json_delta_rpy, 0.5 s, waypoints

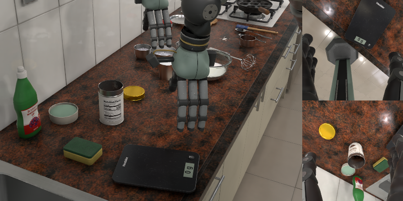R 471 -493 1190, 0 0 -100, 0 100 0, 126, tips 0 -75 145, 23 74 147, 0 74 147, -23 74 147. L 543 -91 1181, 7 -10 -99, -11 -99 9, 126, tips 0 76 145, 23 -74 147, 0 -74 147, -23 -74 147. Camera 878 650 1657, -29 -82 -50, -95 32 2

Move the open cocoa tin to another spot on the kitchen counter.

{"right": {"position": {"x": 93.0, "y": -3.6, "z": -48.1}, "rotation": {"roll": -0.1, "pitch": -0.2, "yaw": 0.0}}, "left": {"position": {"x": -39.3, "y": -69.8, "z": -53.9}, "rotation": {"roll": -13.7, "pitch": -20.3, "yaw": -16.4}}}
